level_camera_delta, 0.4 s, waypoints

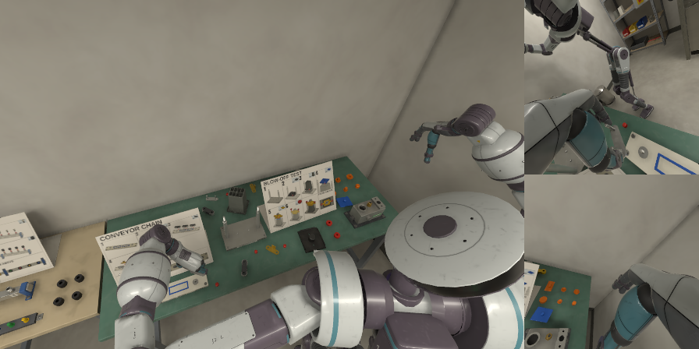R 697 671 793, 0 100 0, 6 0 100, 119, tips 21 -14 152, 30 130 154, 6 130 155. L -272 1034 405, 4 99 11, -96 1 26, 34, tips 21 -21 153, 22 -96 155, 8 -55 79. Base. Camera 2012, 1 73 68, 100 -1 0

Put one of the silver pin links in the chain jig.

R500500500500500500500 L432524472501459501485t501490499i501510499m500500500 B500500500
